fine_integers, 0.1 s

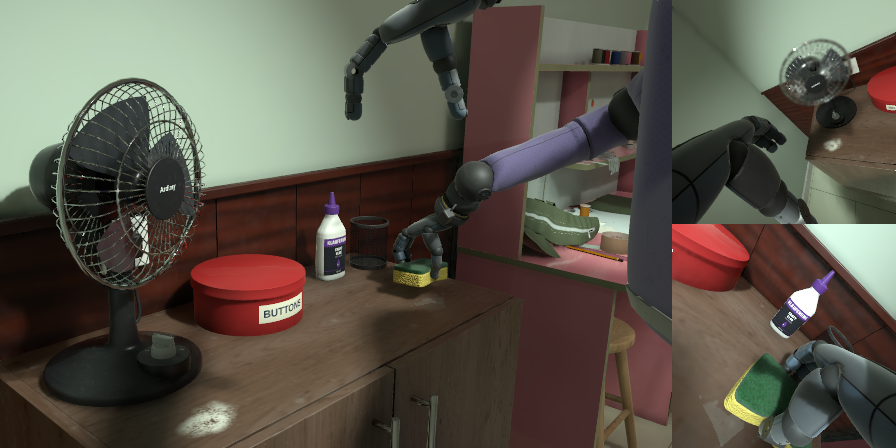R 348 -606 849, -1 0 -100, 71 -71 -1, 45, tips 17 6 105, 26 67 107, 7 67 107. L 471 -80 1184, 0 0 -100, -100 0 0, 83, tips 17 11 104, 26 -92 107, 7 -92 107. Camera 573 556 1225, -6 -97 -24, -100 5 2
34753,-60558,84915,-28964,-12045,81,4507,1653,616,10533,2632,6683,10705,718,6684,10705,47067,-7987,118378,-22213,22216,43,8260,1674,1077,10424,2632,-9177,10656,718,-9177,10656

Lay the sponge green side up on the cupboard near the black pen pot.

37127,-61785,85414,-28976,-12058,93,2989,1658,1139,10534,2632,6343,10652,718,6346,10627,47058,-7982,118367,-22217,22212,23,8260,1674,1077,10424,2632,-9177,10656,718,-9177,10656
